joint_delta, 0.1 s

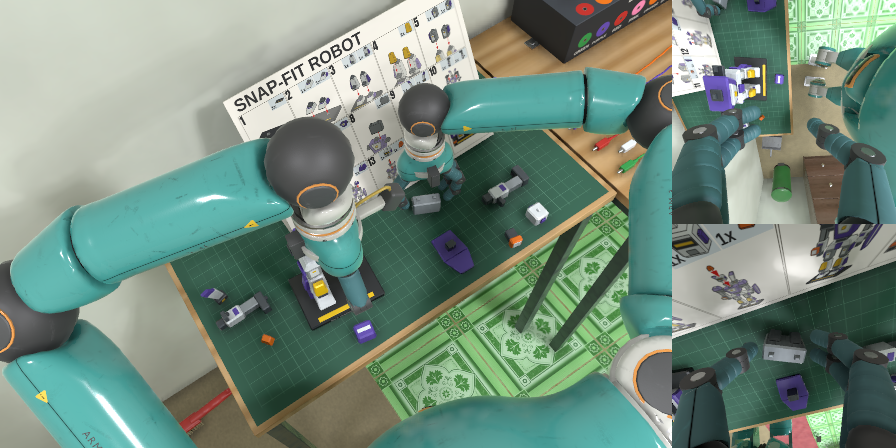R joints 120 64 -86 102 -82 83 -24, 525 -162 36, 0 -2 -100, -5 -100 2, 58, tips 0 -38 146, 12 37 147, -12 37 147. L joints 148 54 -65 110 -50 102 -77, 330 35 289, 0 0 -100, -100 -9 0, 51, tips 0 35 145, 12 -34 147, -12 -34 146. Torso joints 352. Base. Camera 64 62 898, 48 -6 -88, -34 -93 -12

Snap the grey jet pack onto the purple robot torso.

R500500500500500500500501t500500500i500501500m500500500 L504500501502508500505501i500500500m500501500 B500500500
